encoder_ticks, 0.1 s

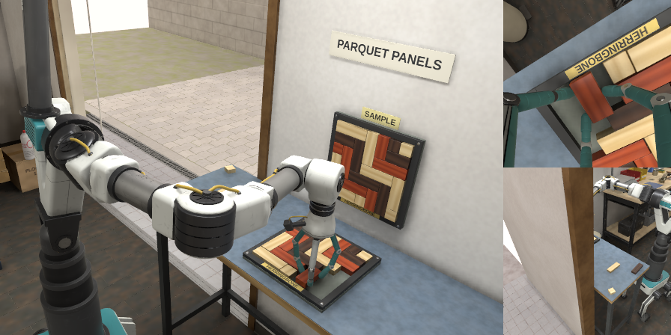R joints 122 81 -122 108 91 -83 -13, 503 -515 37, 0 0 -100, 77 64 0, 42, tips 0 -27 199, 26 15 200, -22 11 199. Torso joints 266. Base. Camera -162 -1114 797, 53 71 -46, 81 -58 5
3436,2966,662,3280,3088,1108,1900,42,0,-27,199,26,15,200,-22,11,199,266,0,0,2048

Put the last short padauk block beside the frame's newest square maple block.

3424,2966,659,3282,3081,1122,1902,27,0,-25,198,19,11,197,-18,11,198,266,0,0,2048
